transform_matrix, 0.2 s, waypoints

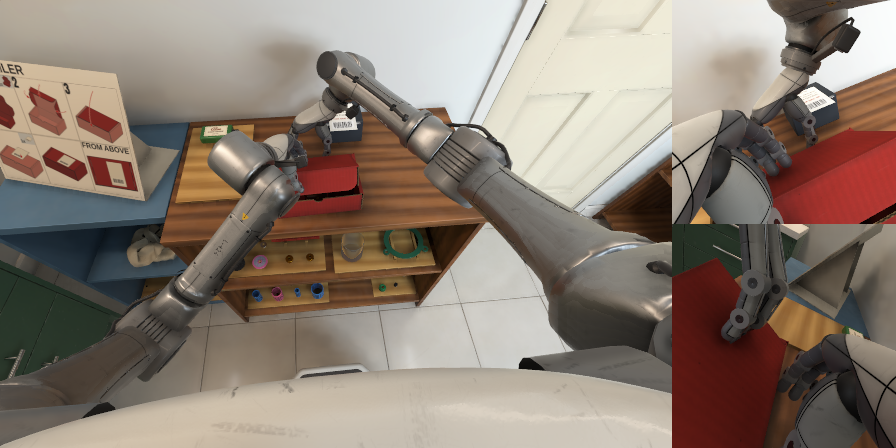R 708 6 56, -17 2 -98, 10 100 0, 59, tips 12 13 134, 24 88 136, 6 88 135, -12 90 131. L 595 30 118, 11 -32 -94, -99 1 -12, 62, tips 12 -10 134, 25 -88 135, 6 -89 135, -11 -89 131. Base. Camera 124 -6 637, 53 -5 -85, -9 -100 0
right matrix: -0.980 0.096 -0.174 0.708 0.094 0.995 0.018 0.006 0.175 0.001 -0.985 0.056; gripper: 0.059; thumb: 0.012 0.013 0.134; index: 0.024 0.088 0.136; middle: 0.006 0.088 0.135; ring: -0.012 0.090 0.131
left matrix: -0.049 -0.993 0.107 0.595 -0.948 0.012 -0.317 0.030 0.313 -0.117 -0.942 0.118; gripper: 0.062; thumb: 0.012 -0.010 0.134; index: 0.025 -0.088 0.135; middle: 0.006 -0.089 0.135; ring: -0.011 -0.089 0.131
base: 0.000 0.000 0.000

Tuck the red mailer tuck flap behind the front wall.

right matrix: -0.980 0.094 -0.174 0.708 0.092 0.996 0.019 0.006 0.175 0.002 -0.985 0.056; thumb: 0.013 0.014 0.134; middle: 0.007 0.087 0.135; ring: -0.011 0.090 0.131
left matrix: -0.056 -0.995 0.082 0.604 -0.948 0.028 -0.317 0.030 0.313 -0.095 -0.945 0.111; gripper: 0.048; thumb: 0.012 -0.014 0.133; middle: 0.007 -0.088 0.135
